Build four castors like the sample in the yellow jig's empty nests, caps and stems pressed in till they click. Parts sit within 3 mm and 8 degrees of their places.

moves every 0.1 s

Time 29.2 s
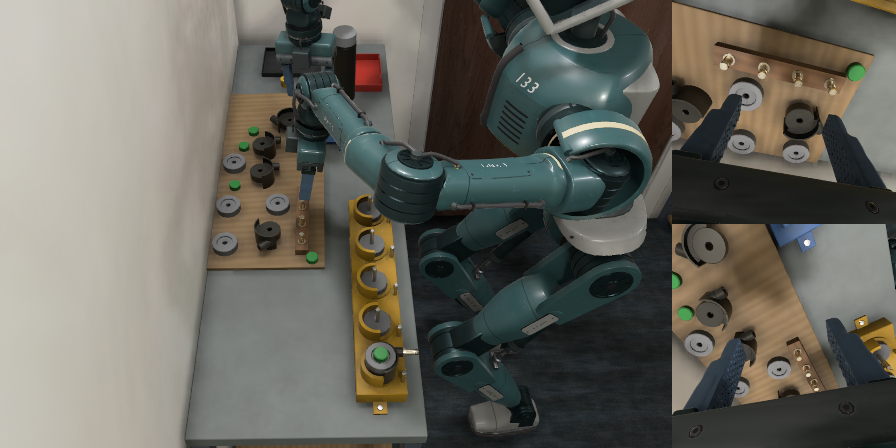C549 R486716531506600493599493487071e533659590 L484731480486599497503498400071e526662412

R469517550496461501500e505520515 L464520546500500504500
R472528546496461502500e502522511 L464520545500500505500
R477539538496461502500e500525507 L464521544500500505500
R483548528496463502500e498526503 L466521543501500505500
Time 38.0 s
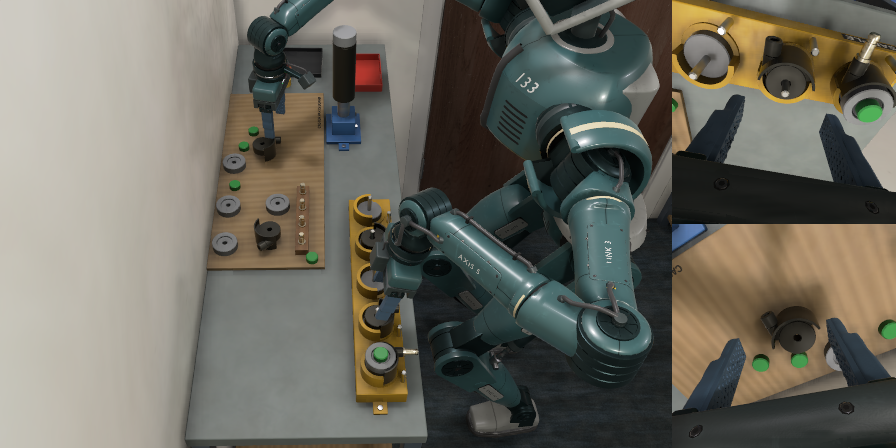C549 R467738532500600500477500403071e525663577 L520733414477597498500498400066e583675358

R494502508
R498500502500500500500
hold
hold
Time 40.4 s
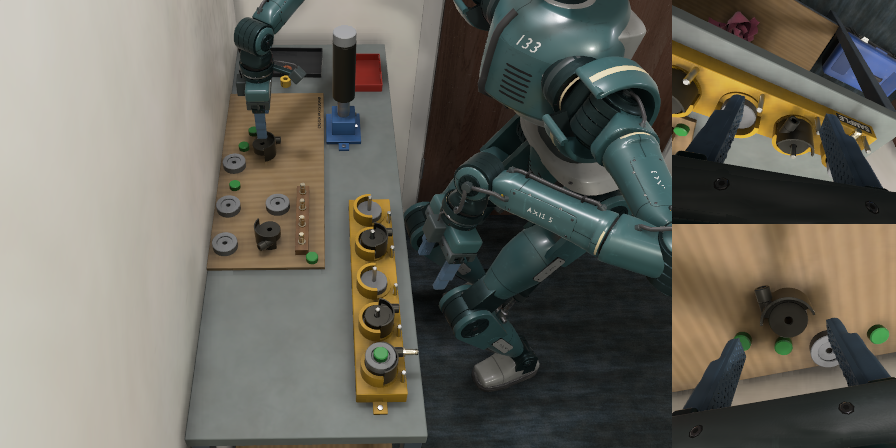C549 R461738532500600500502500400071e507664588 L543733429478597492523497403066e618675391

R500511499 L470492516495527496500
R499513499 L456489523493540494500
R499510499 L448487527492547493500
R500505499 L444488529492551493500e432476522
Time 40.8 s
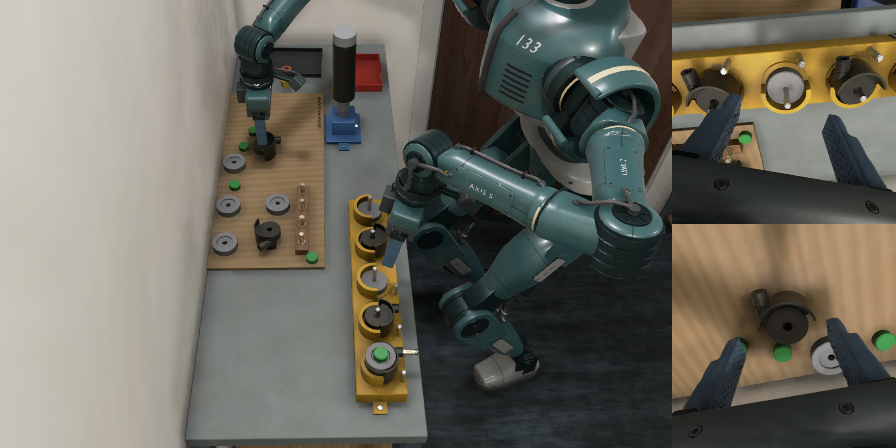C549 R461743531500600500501500400071e506666587 L524728439484598494464488407071e595668394

R500503499 L444490530492551494500
L444492529493552494500
R500500500 L443494530494552494500
L443498529495552495500
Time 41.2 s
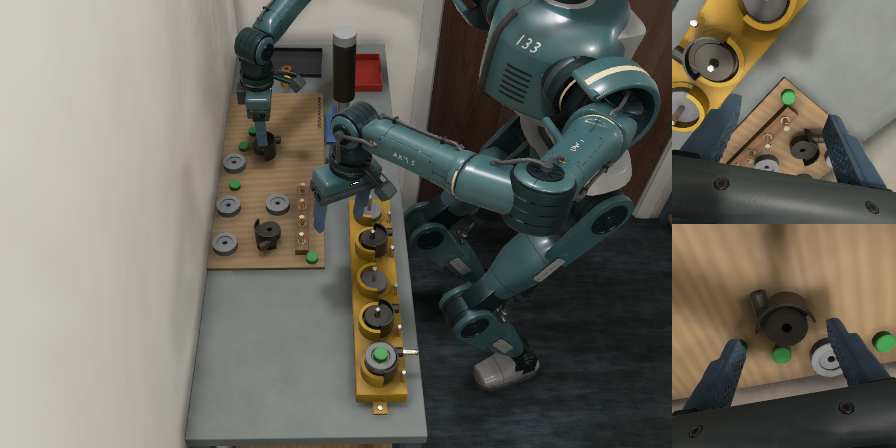C549 R461743531500600500501500400071e506667587 L500725451490599496410489458071e569663407

L443502529496553495500e450504545
L444508528497553495500
L445515526498552496500
L452528523498551496500
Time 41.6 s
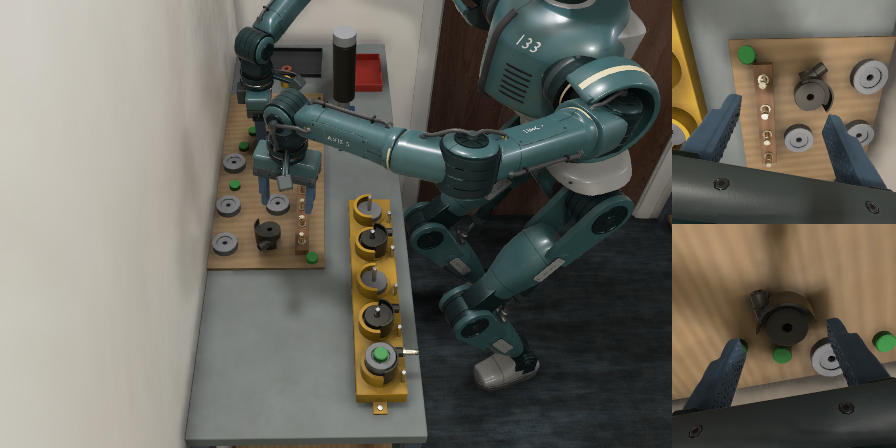C549 R461743531500600500501500400071e506667587 L477729463497600498405498532071e548667427

L461537518499548497500
L475538511499540498500
L487532503500530499500
L495519499500516500500
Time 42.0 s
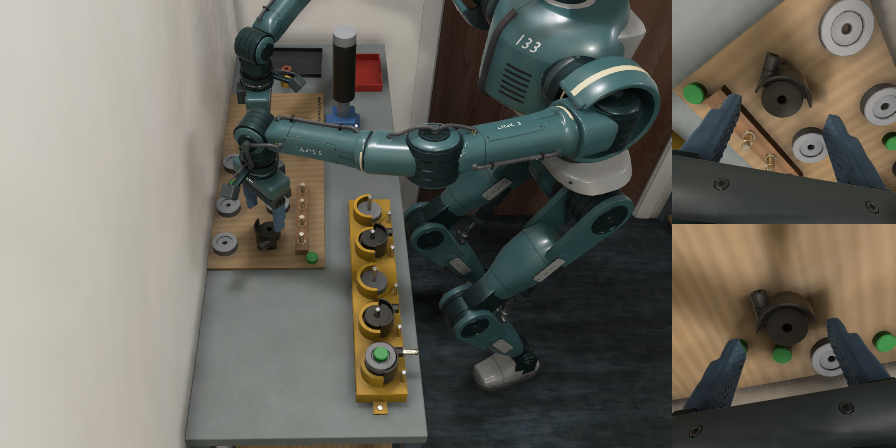C549 R461743531500600500502500400071e506667587 L468743467501600500434501575071e539679445

L499508498
hold
hold
L499500500500500500500
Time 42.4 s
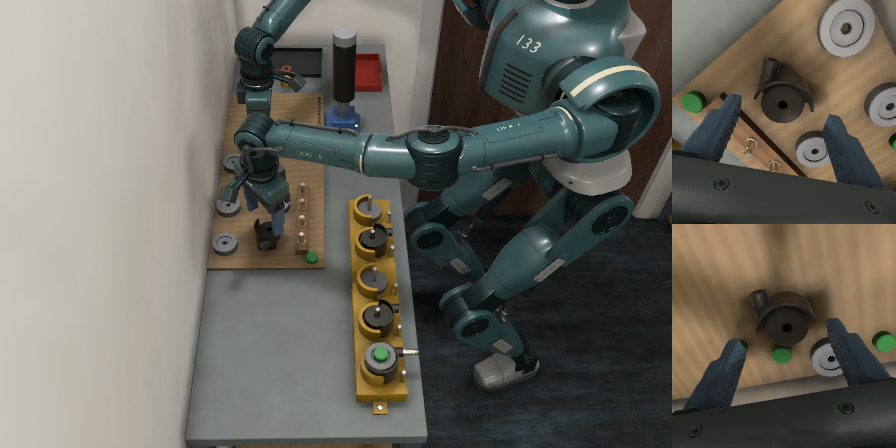C549 R461743531500600500501500400071e506667587 L468744467501600499435501576071e539681445

hold
R500506500 L500507501500501500500e499500502
R499520499 L501520500499501500500
R499526499499501500500 L501526501499502499500
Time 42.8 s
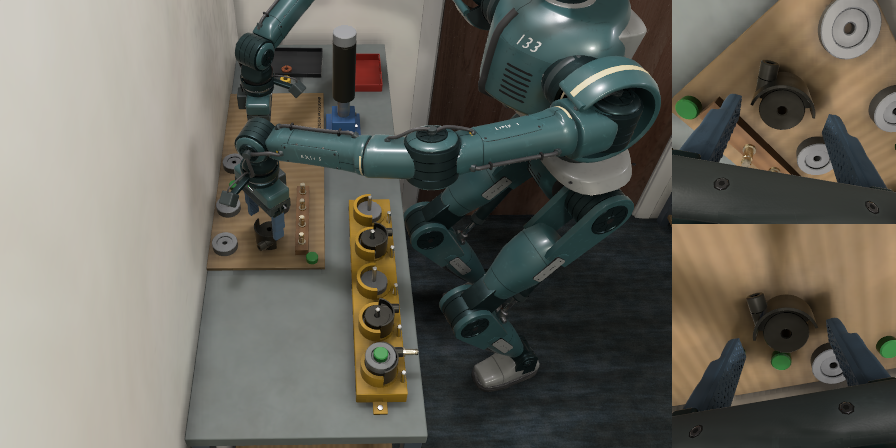C549 R461748531501600500501500400071e506668587 L468749467501600499436502577071e539681446

R500520499 L500520501
R500508500500501501479 L500508500500500500479
hold
hold
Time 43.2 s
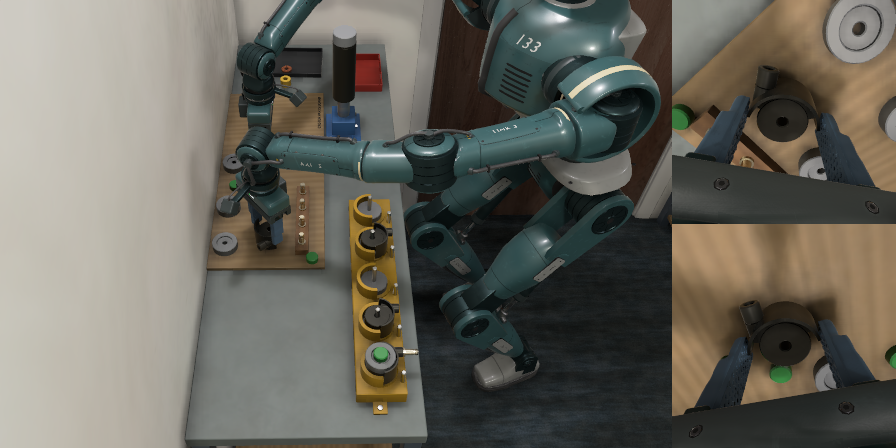C549 R461752531500600499500499400058e506671586 L468752467501600499436502577058e538685447

hold
hold
R500499500500500500492 L500500500500500500492
R500496500 L500496500
R500488500 L500488500
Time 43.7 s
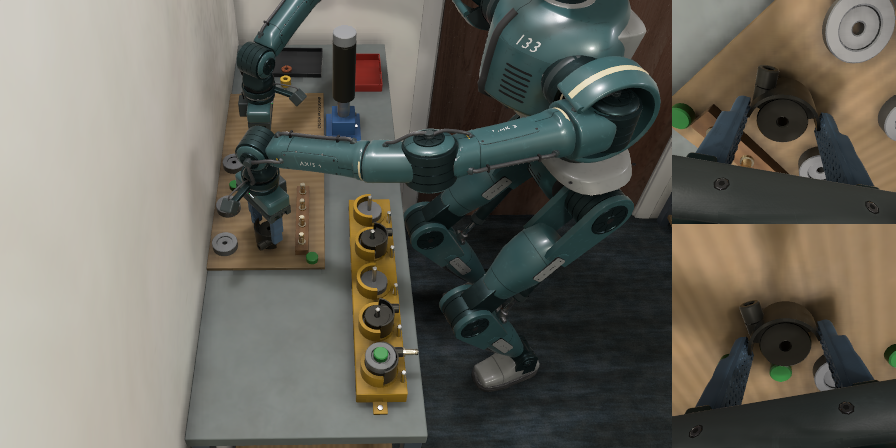C549 R461751531500600499500499400057e506671586 L468752467501600499436502577057e538684447

R504479496 L503477498500493500500
R514472488e503480499 L510467495500478500500
R525471478e504477495 L519462489500465500500e512472467
R533472470e504478491 L528462483500457500500e519470459
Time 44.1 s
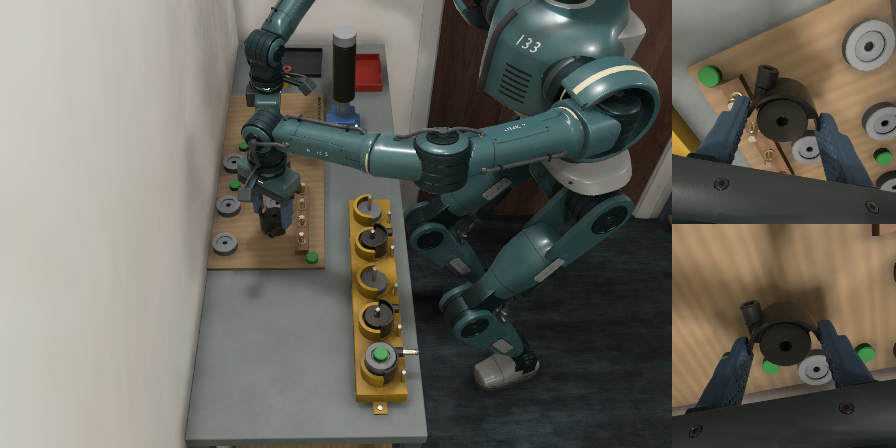C549 R468739525500600499500499400057e507664586 L473738464501600498413502550057e541676439

R538474465500499499500e504480487 L534464479501453500500e525472455
R540477464 L538468477501453499500e529475457
R541480464 L541472476501453499500e531478460
R542482463 L542476475500452499500e535482462
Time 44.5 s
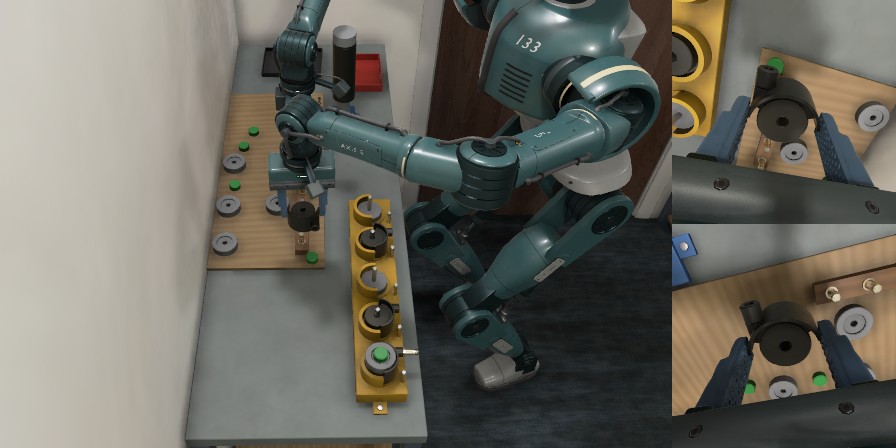C549 R485730510500600499501499400057e509656579 L489725455500600499401500484057e553665421

R542484462 L543480474500452499500e537485465
R542486462 L544485473500453499500e539488467
R543490462 L546492471500452499500e542492468
R543494462 L545501472501453499500e544498470
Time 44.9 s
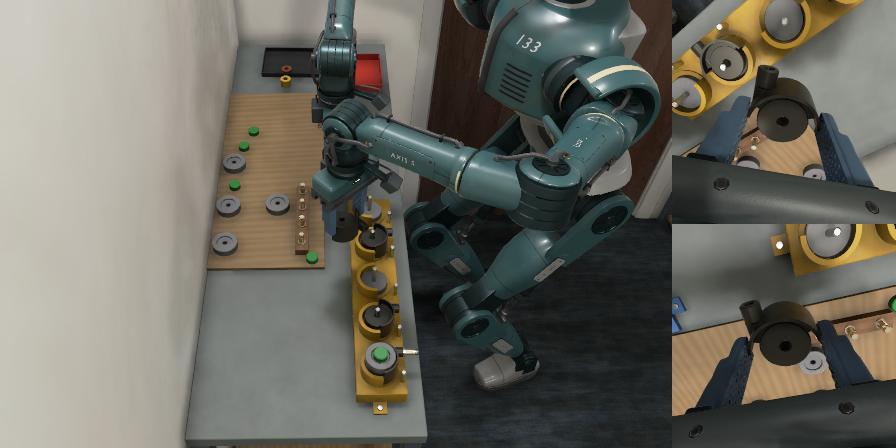C549 R503725494500600500501500400057e511650568 L508720443500600498434499425057e570660407

R542502463 L541513474501453499500
R539510465 L533528479500454499500
R531518471 L522535486500459499500
R518522483 L511532493500469499500
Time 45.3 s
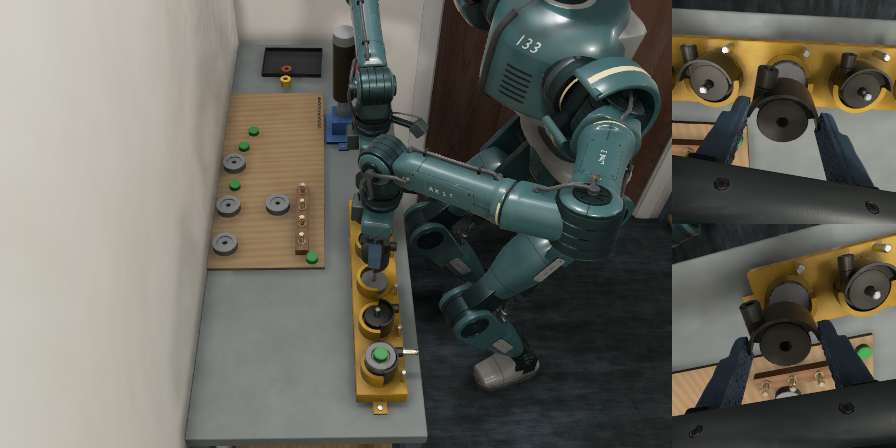C549 R518730480500600500501500400057e515652553 L520731436501600499489499401057e583664398

R507519493 L503521498500480500500
R502510499 L501510500500491500500
hold
hold
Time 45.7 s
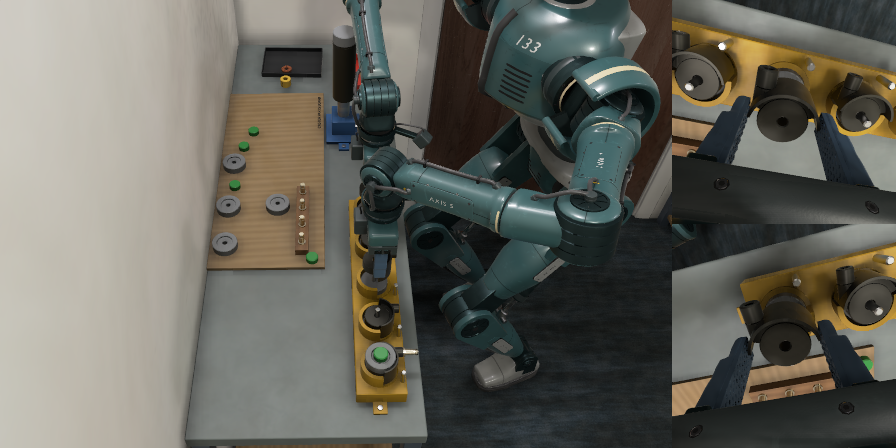C549 R519734480501600499501499400057e514654551 L521735436502600499501499400057e583667398

L499499500500500500500
hold
hold
R499500499
hold
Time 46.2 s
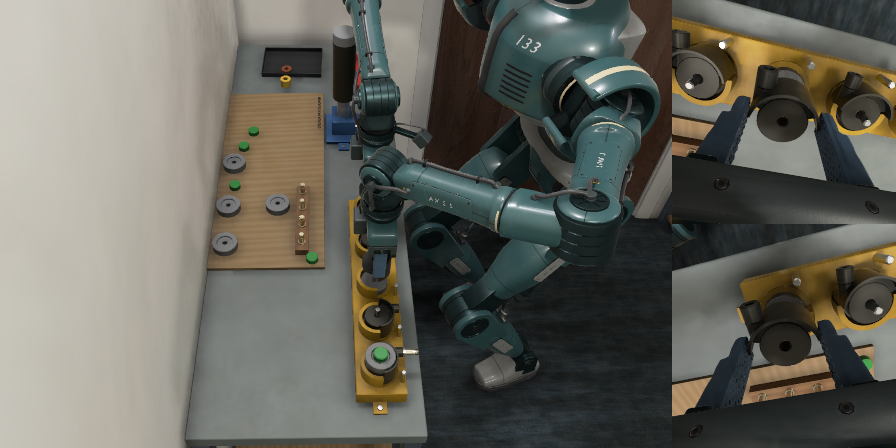C549 R519733480501600499501499400057e514654551 L520735436502600499502499400057e583666398

hold
hold
R501502500500500501500 L501502500500500501500
R501505500 L502505501
R501508500e501500497 L502509500e500499500
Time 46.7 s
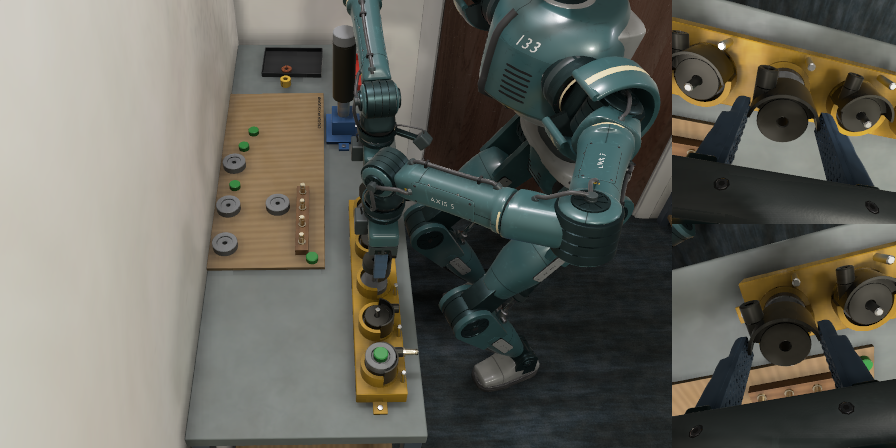C549 R519734480500600499501499400057e515654551 L521736436501600499501499400057e584667397

R501511500 L501511500
R501514500 L501513500
R501516500 L501516500
R500518500 L500518500
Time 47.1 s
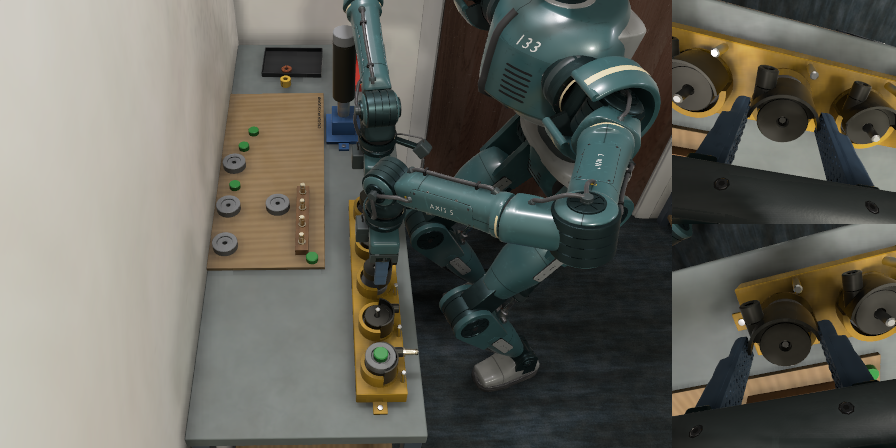C549 R519740480500600499501499400057e514657549 L521741436501600499501499400057e583668397

R499518500 L499519500
R499513500 L499513500
L500505500
hold
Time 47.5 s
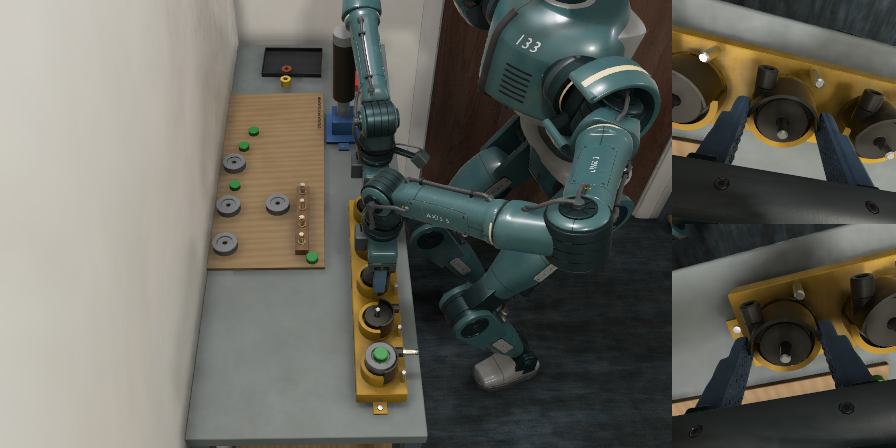C549 R519745479500600499501499400057e514660548 L521746436501600499501499400057e582670398

hold
R500500500500500500510 L500501500500500500510
hold
L500500500
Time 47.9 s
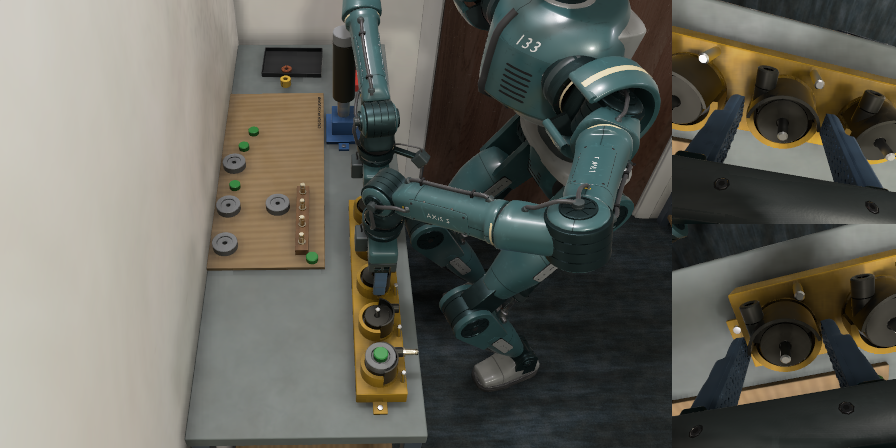C549 R519745479500600499501499400067e514660548 L521747436501600499501499400067e582670398

hold
R500494500 L500493500
R500483500 L500483500
R493475504500499501500 L497473504500502500500
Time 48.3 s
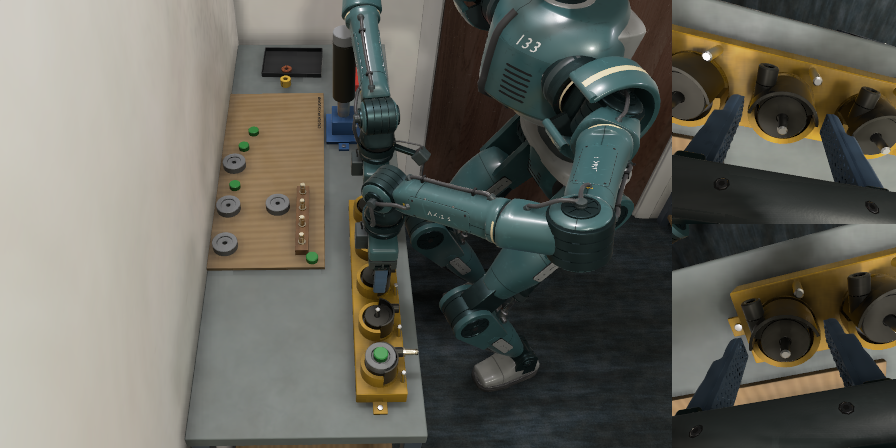C549 R519742479500600499501499400067e514658549 L521743436501600499501499400067e583669397

R480472511499498503500e500482516 L491467510500505501500
R466476519499496505495 L481469520501508502495e484484511
R455484525499495506500 L472478531501509502500
R448492528499495506500 L465489538501510502500
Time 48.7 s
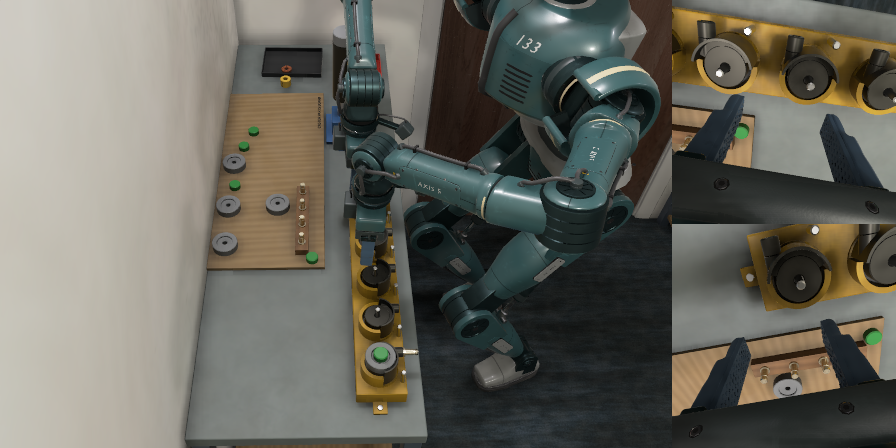C549 R507732486493600498506498400062e513652558 L514731443498600500492500400067e576664402

R444497529499495506500 L462498542501510502500
R446501529499495506500e494503527 L462504541501510503500
R446504529499495507500 L462507541501510503500
R446506529499495507500 L462510541501510503500e465505535
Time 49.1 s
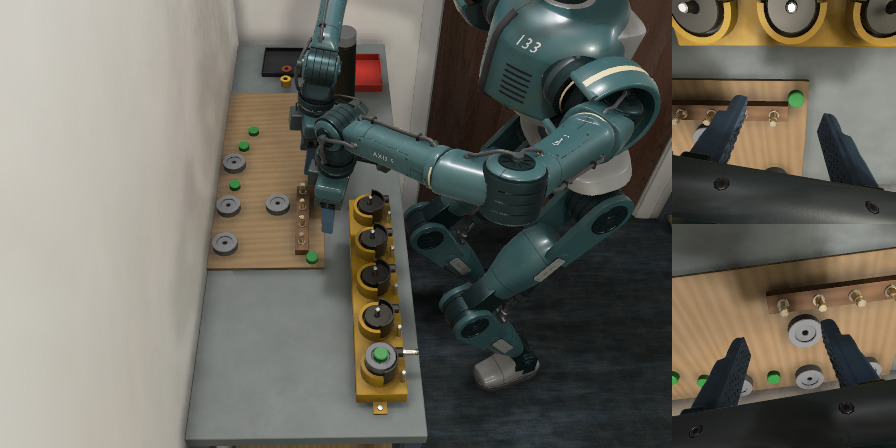C549 R483732499485599495514497401062e510654570 L498732460496600501477500403062e559664414

R447508529499495507500 L463514540501510503500
R446510529499495507500 L463516540501510504500
R447513528499496507500 L464518539500510504500
R448517527499496507500e495517509 L465520537500510503500
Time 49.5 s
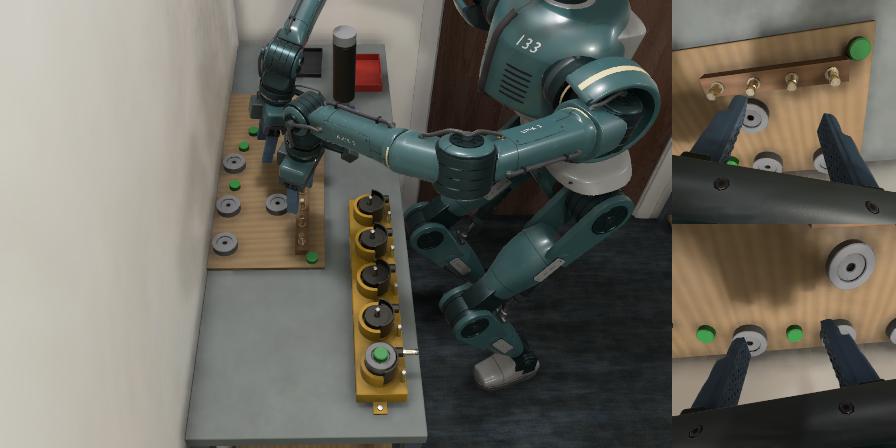C549 R461736511476597492521497402062e507661578 L482738477492600503463500407062e546670431

R452521526500495507500 L467523534500509503500
R461523521500496506500 L473523528500508503500
R475523513500497505500 L482521518500506503500
R488517506 L490514509
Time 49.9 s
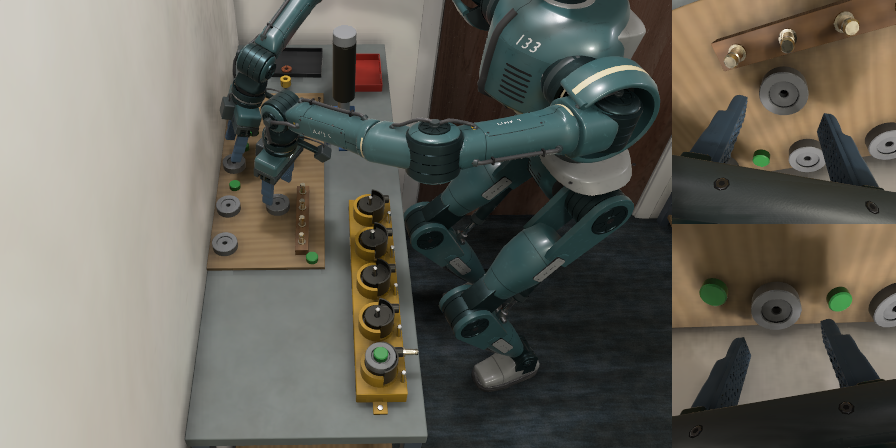C549 R444746520468594490526499404062e506669580 L471748489490599505452499412062e539678446

R497508501500499502500 L496506502500501501500
hold
hold
hold
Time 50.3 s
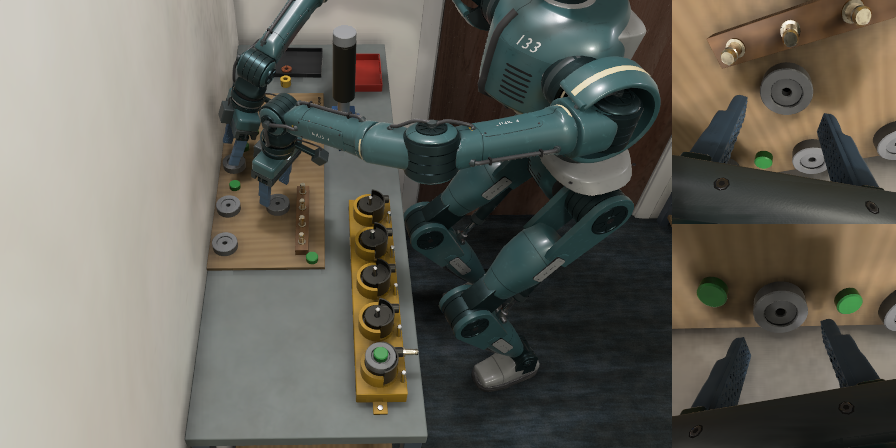C549 R443748520467594490527500404062e505670580 L470749490489599505451499413062e538679447

hold
R500500500
L500500499
hold
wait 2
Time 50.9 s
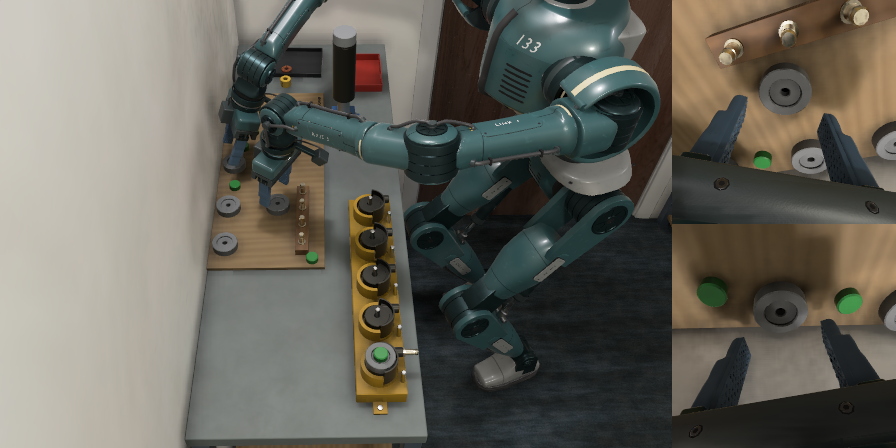C549 R443748520467594490527500404062e505670580 L470749490489599505451499413062e538679447

R500512500 L500513501e499503503
R500523500 L500524501
R500522500 L500522501
R499511500500500500479 L500512500501500500479
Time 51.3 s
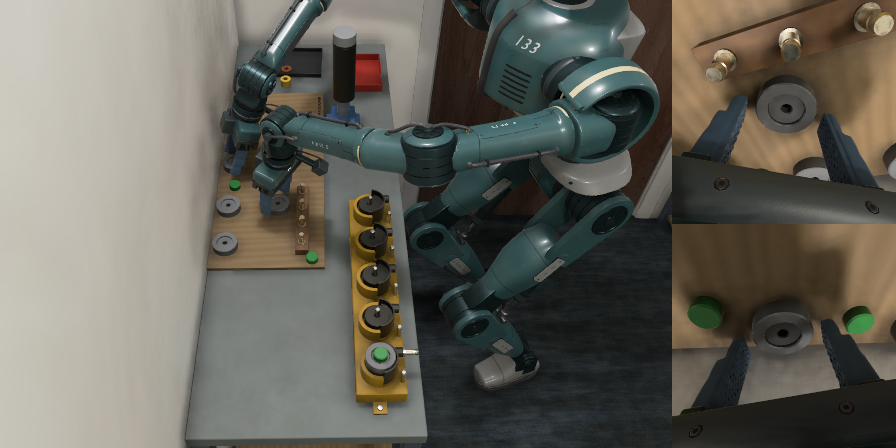C549 R443755520467594490527500404062e505674579 L470756490489599505451499413062e538682448

hold
hold
hold
hold
hold
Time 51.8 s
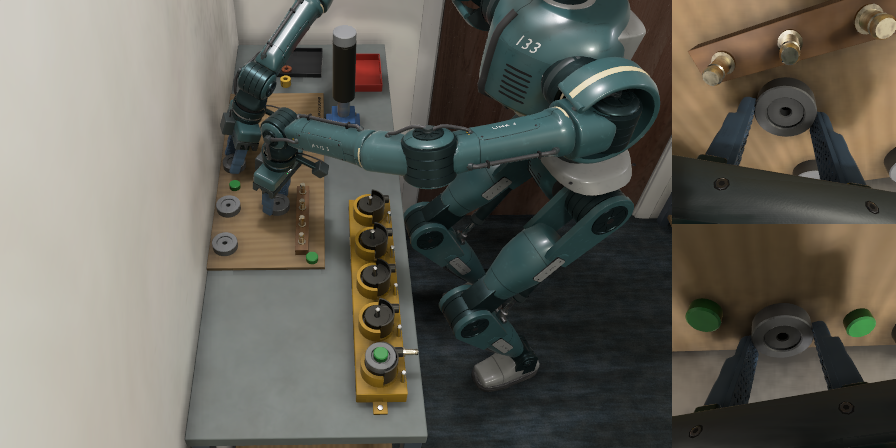C549 R443755520467594490527500404048e505674579 L470757490489599505451499413049e538683448

R500498500 L500499500500500500492
R500491500e501492501 L500491500
R502483499e501488502 L501481498
R512476493500502500500e503480503 L506469490500497500500
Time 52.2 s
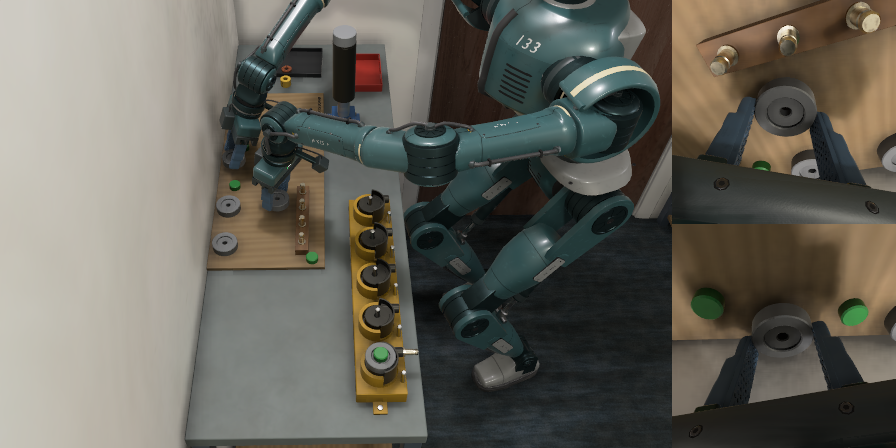C549 R444751519467594490527499404048e505672579 L471752489489599505452499412049e538681447

R526474486500504499500e503476499 L513462480500494500500
R538474478500504499500e505472497 L521463466500491500500
R546477474500505500500e506473493 L529472455500490499500
R549480473500505500500e507473488 L532481448500490499500
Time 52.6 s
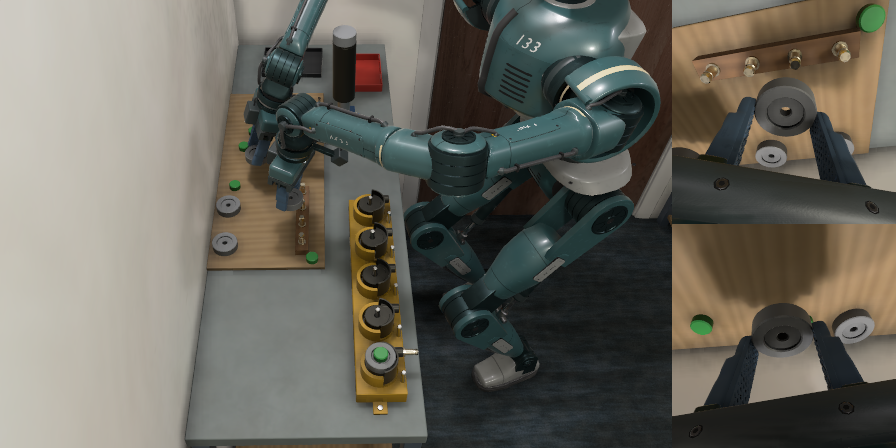C549 R460740510466594492520499402048e507661578 L480738474488599504464499407049e545670432

R550482472500505499500 L534486446500490499500
R550483472500505499500 L534490446500490499500
R551485472501505500500 L534493446500490499500e540493459
R552487471501505500500 L534496445500490499500e543495462
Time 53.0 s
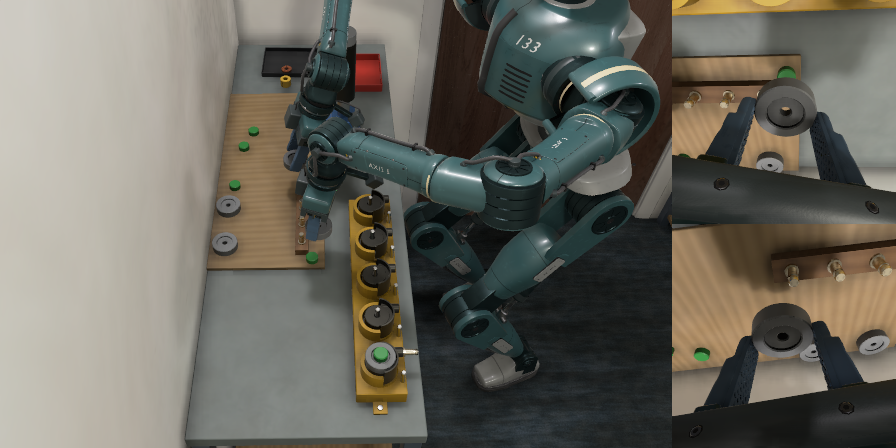C549 R482734499466594495514500401048e510652570 L494734452488599502477499403049e561666412

R552489471500505500500 L534497445500490500500e546497465
R552491471500505499500 L534499445499490500500
R552493471500505499500 L534501445499490500500
R550498472500505500500e515493464 L533503446500490499500
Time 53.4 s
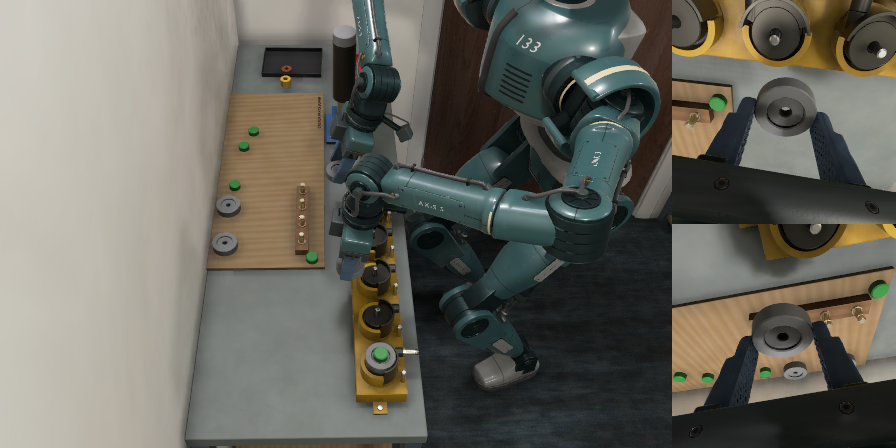C549 R503730487466594498506500400048e515647557 L509734429487599500492499400049e581667399

R547504474500504500500e516496464 L532505448500491499500
R534511481500503500500 L525506460500493500500
R520514488500503500500 L517507473500495500500
R508511495 L508505487499497500500
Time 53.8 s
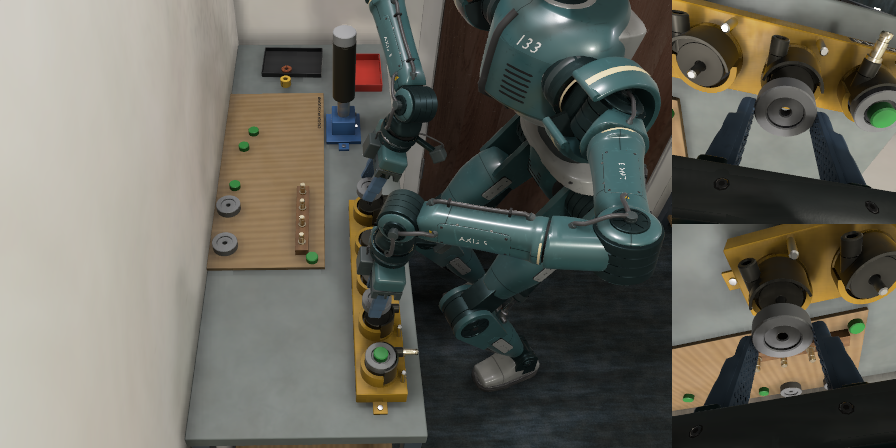C549 R516735480466594500501500400048e521647545 L518736414488599499501500400049e596670393

L503502495
hold
hold
R499502500 L499502501
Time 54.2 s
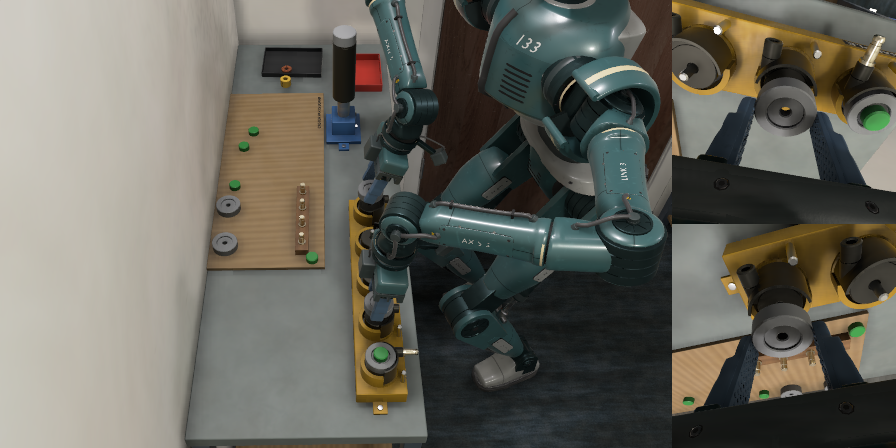C549 R516735479466594500501500400048e521648544 L519737414487599498502499400049e597671393

R499505500499499499500 L499504501501500500500
R500508500 L499507500
R500510501 L500510500
R500513500 L500514500
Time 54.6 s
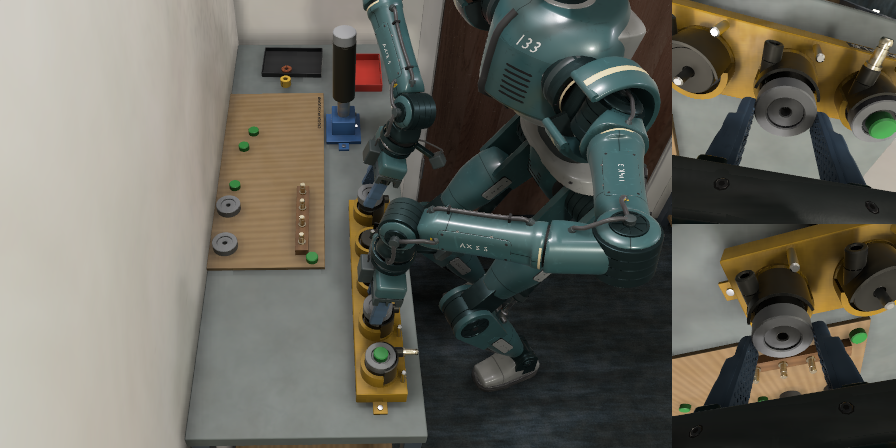C549 R516739480467594499502499400048e520649544 L519740414487599499502499400049e597672393

R500514500 L500514500
R500509500 L500509500
L500504500
hold
L500500500
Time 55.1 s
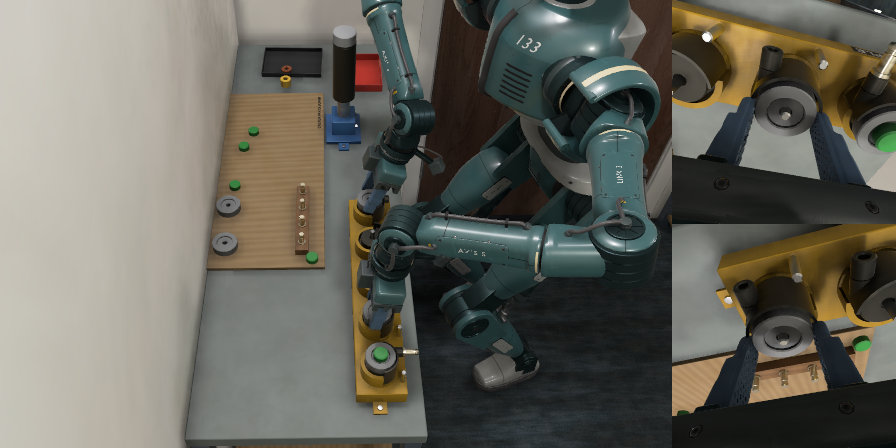C549 R516742480467594499502499400048e519652543 L519743414487599499502499400049e596673393

R500501500500500500510 L500500500500500500510
L500500500500500500509
hold
hold
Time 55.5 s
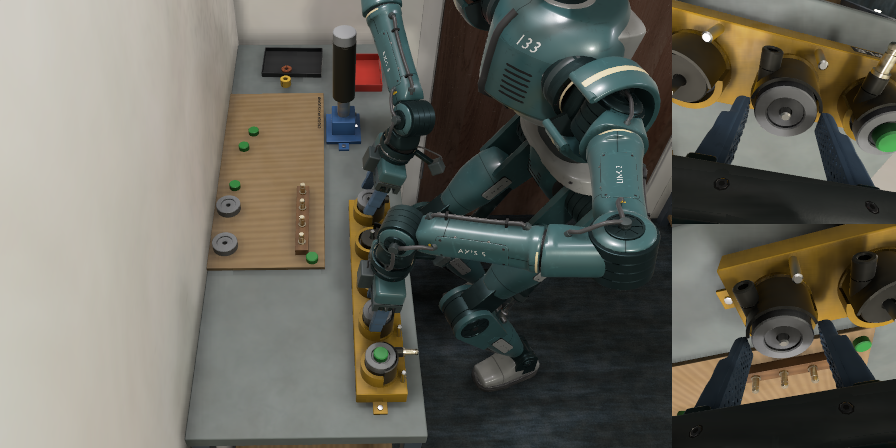C549 R516742480467594499502499400058e519652543 L519743414487599499502499400058e596673393

R500498500 L500499500
R500491500 L500492500
R500483500e503489503 L500483500e502492501
R500474500e504484506 L500473500
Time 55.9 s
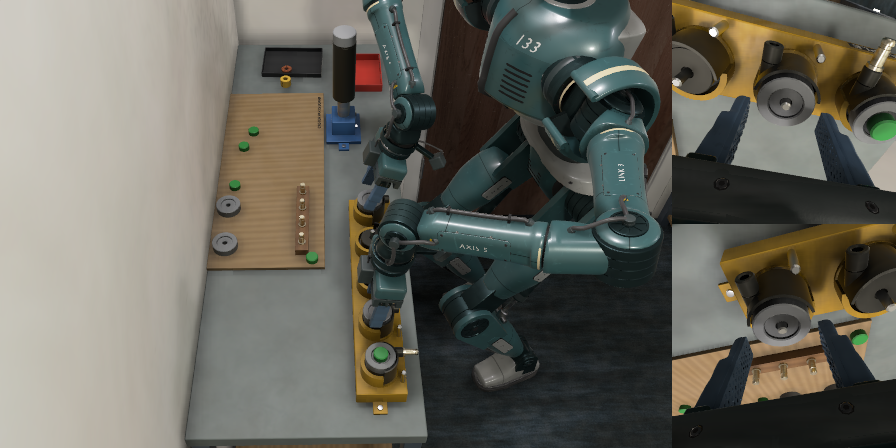C549 R516737480467594499502499400058e520650544 L519739414487599499502499400058e597671393

R500470500 L501470500
R500479500 L500479500
hold
hold
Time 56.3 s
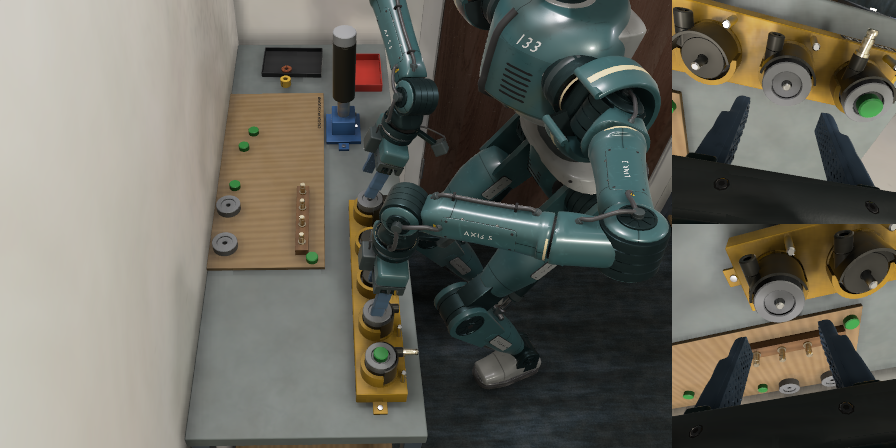C549 R516730480467594499502499400058e521645546 L518732414487599499502499400058e597669393

R499500500
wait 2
L500500500 B500502495
B502508482
B504516463
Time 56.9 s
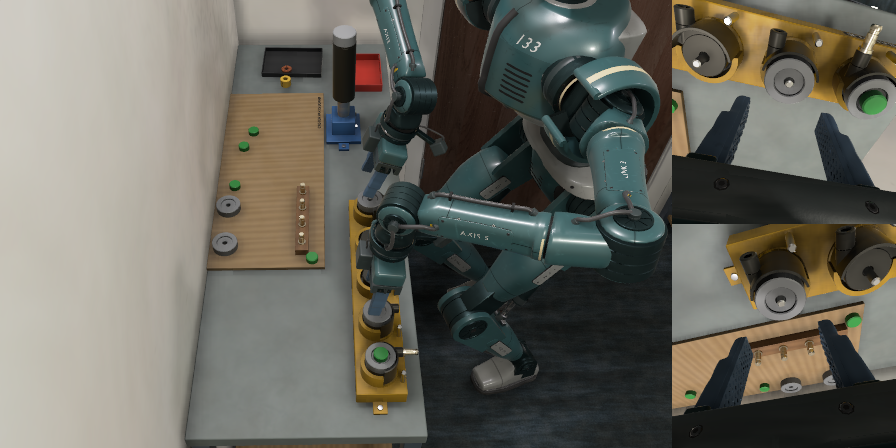C549 R515730480467594499500499400058e521645547 L517731415487599499500499400058e595669392

B505522448
B506525439
B506525440
B505521448
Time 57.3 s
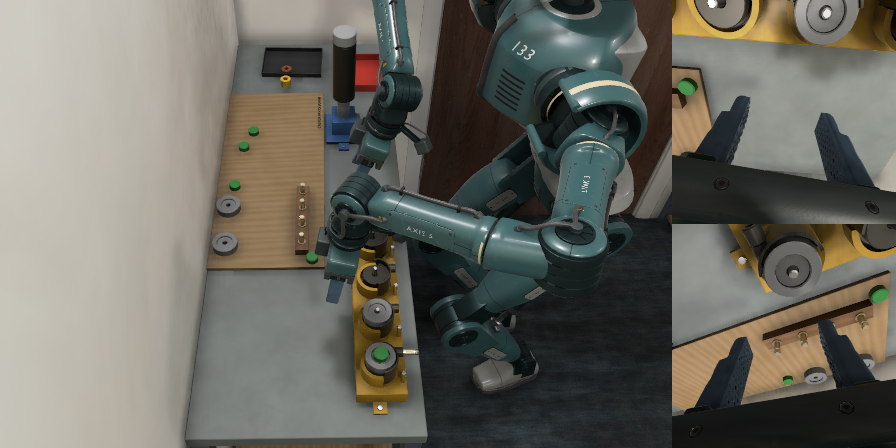C549 R509730486467594505484499401058e526645551 L499732421487599501484499401058e573669386

B504515463
B502507483
hold
hold
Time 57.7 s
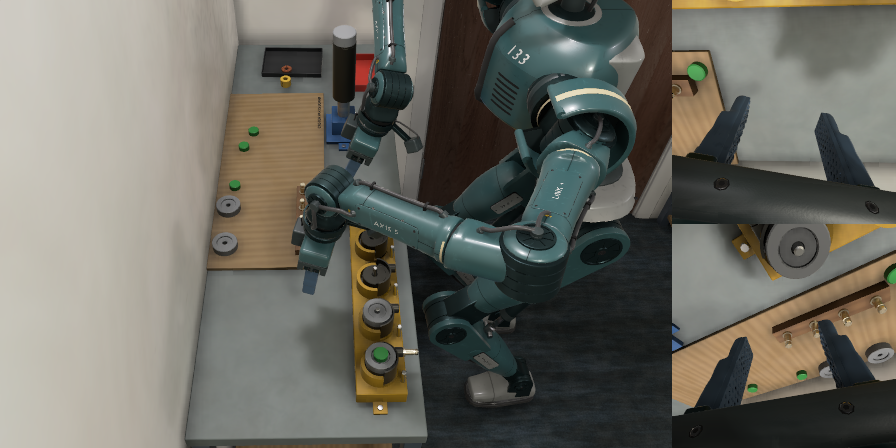C549 R507730489468594507477499403058e527645553 L493732424488599502477499403058e564669385

hold
hold
hold
R500500506 L489504509500500501504
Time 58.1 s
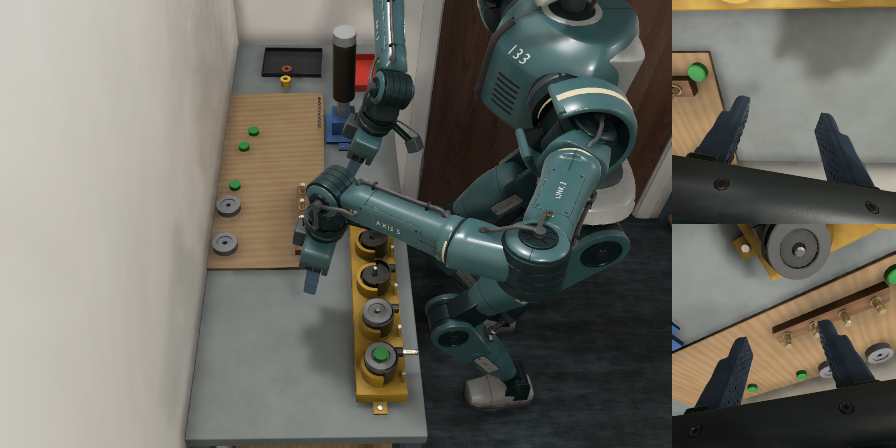C549 R507730489467594507478499403058e527645553 L493732425487599502477499403058e564669385

R500500512 L477508519
R499500520 L465513529500500502500
R499500524 L459515534501500502500
R500500524 L456517537501501503500
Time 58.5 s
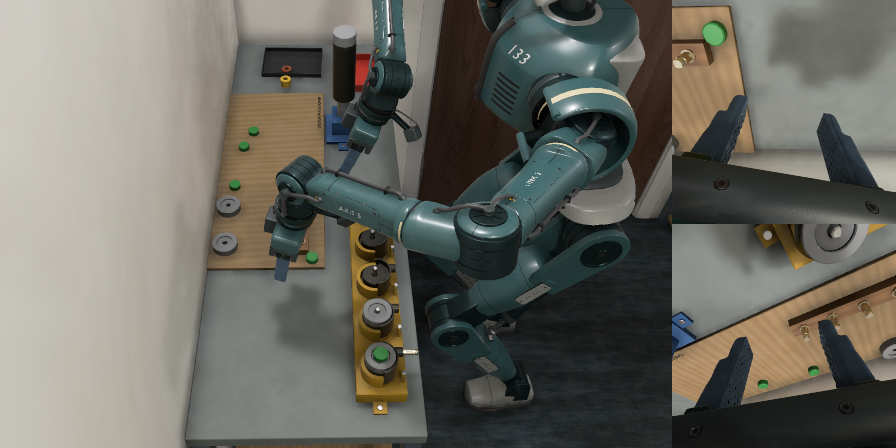C549 R507730497467594507478499403058e527644559 L478737437485599503477499403062e550669393

R500500522 L455517537501501503500e460506537
R500500517 L454517537501500504500e462506541
R500500512 L455516537500500504500
L456516536500500503500
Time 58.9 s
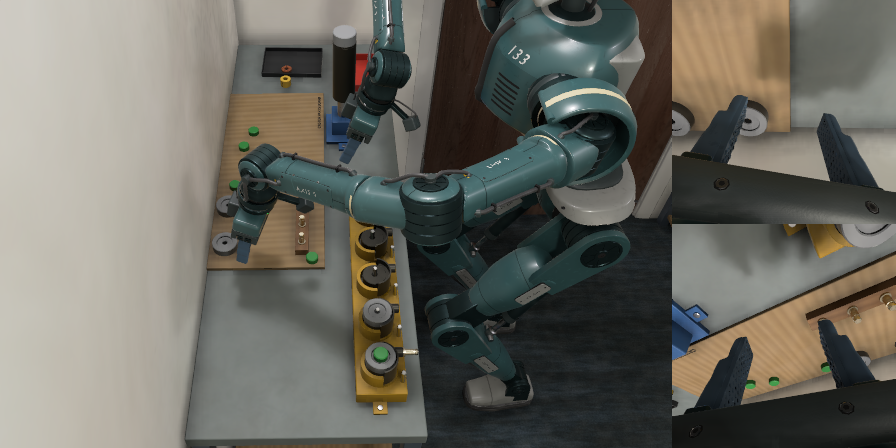C549 R507730504467594507478499403058e527643566 L459744452481598503476499403062e534672410

L458516534500500503500
L467513527501500503500
R500500500 L477508519
L488504509
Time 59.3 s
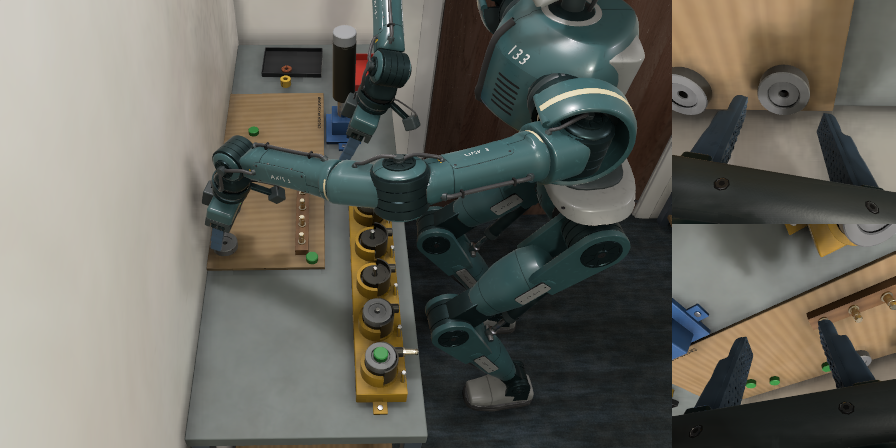C549 R507730504467594507478499403058e527643566 L446749463478598505476499403062e525679427

hold
hold
L499499499
hold
